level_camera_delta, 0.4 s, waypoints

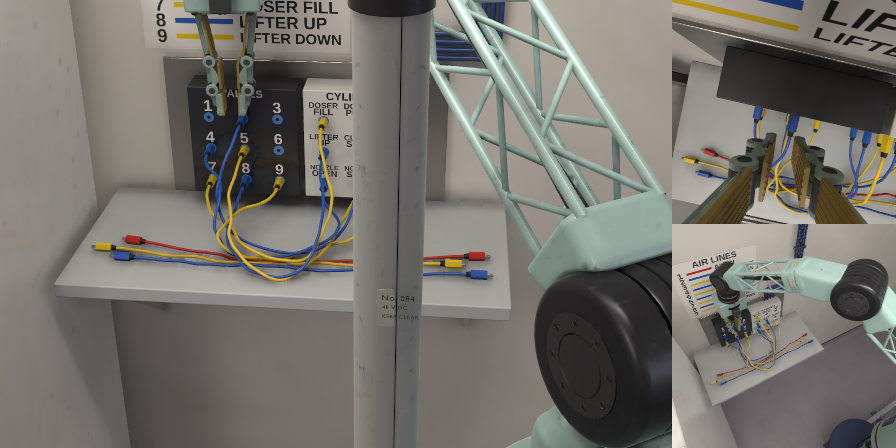R -180 628 1605, 0 100 6, 100 0 -3, 22. Camera 856, -1 48 88, 100 1 0

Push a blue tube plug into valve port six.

R454495451500449500500
